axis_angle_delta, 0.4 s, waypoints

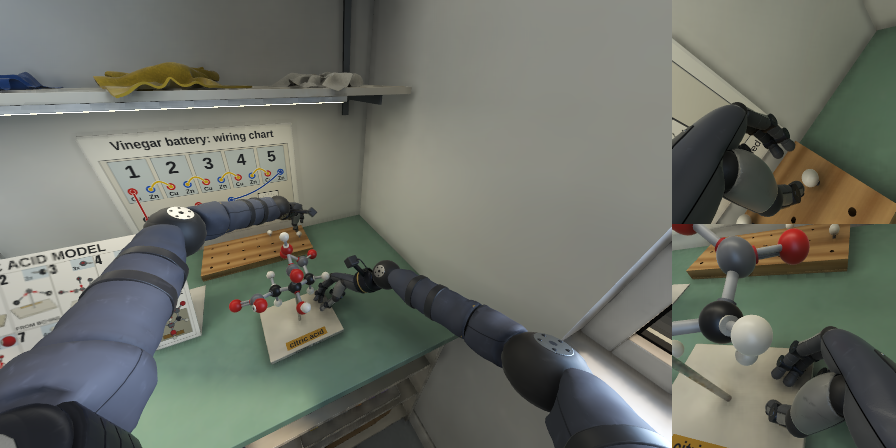R 511 231 36, -57 45 -68, 72 68 -15, 22, tips 15 28 124, 24 65 125, 6 65 125, -10 41 66, -22 39 60. L 773 456 97, 24 11 -96, -93 -25 -27, 33, tips 15 -23 125, 24 -70 126, 6 -71 125, -10 -40 66, -21 -40 59. Base. Head 22 33. Camera 129 31 590, 78 31 -54, 37 -93 0

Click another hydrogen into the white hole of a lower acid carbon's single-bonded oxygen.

right position: -0.4 -0.2 -1.9; rotation: -0.84 0.47 0.27 1.9; gripper: 3.1; thumb: 0.0 0.0 0.0; index: 0.0 0.0 0.0; middle: -0.4 1.8 0.6; ring: 0.0 0.0 0.0; little: 0.0 0.0 0.0
left position: 0.5 0.3 -2.5; rotation: 0.32 0.76 0.57 0.9; gripper: 3.2; thumb: 0.0 0.0 0.0; index: 0.0 0.0 0.0; middle: 0.0 0.0 0.0; little: -0.1 0.0 -0.1
base: 0.0 0.0 0.0
head: -0.2 0.0
